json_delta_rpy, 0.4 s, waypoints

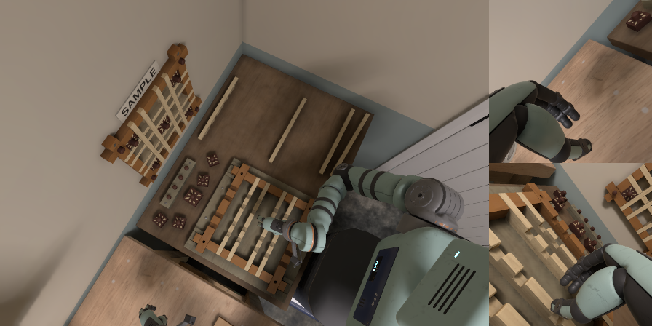R 379 -24 66, 11 -4 -99, 99 7 11, 18, tips 13 24 105, 18 54 105, 3 55 105. L 546 360 110, 0 0 -100, -100 0 0, 25, tips 12 -20 104, 18 -58 105, 4 -58 105. Base. Camera 410 89 1091, 13 -25 -96, -88 -48 0

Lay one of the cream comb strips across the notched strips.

{"right": {"position": {"x": 41.0, "y": -156.6, "z": 15.4}, "rotation": {"roll": 0.8, "pitch": 3.0, "yaw": -1.9}, "grip": 0.24, "thumb": {"thumb_x": 0.1, "thumb_y": -0.2, "thumb_z": 0.0}, "index": {"index_x": 0.0, "index_y": 1.1, "index_z": 0.0}, "middle": {"middle_x": 1.0, "middle_y": 0.7, "middle_z": 0.0}}, "left": {"position": {"x": 0.1, "y": -0.7, "z": 0.3}, "rotation": {"roll": 0.1, "pitch": 0.0, "yaw": 0.0}, "thumb": {"thumb_x": -0.2, "thumb_y": 0.4, "thumb_z": -0.5}, "index": {"index_x": -0.6, "index_y": 0.4, "index_z": 0.0}, "middle": {"middle_x": 0.0, "middle_y": -0.2, "middle_z": 0.1}}}
